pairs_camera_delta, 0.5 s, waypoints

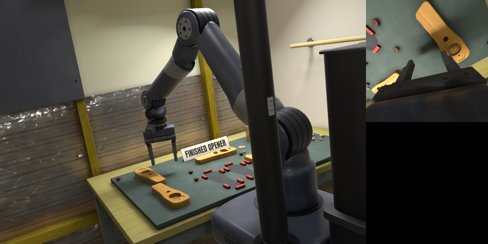R -67 136 1196, 16 97 20, -98 17 -3, 72. Base. Camera 437, -15 -97 -20

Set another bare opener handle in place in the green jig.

position x=-74 y=+12 z=-2 rotation rx=-4.3 ry=-27.6 rz=-5.4 | base forward=+0 left=+0 turn_left=+0.0
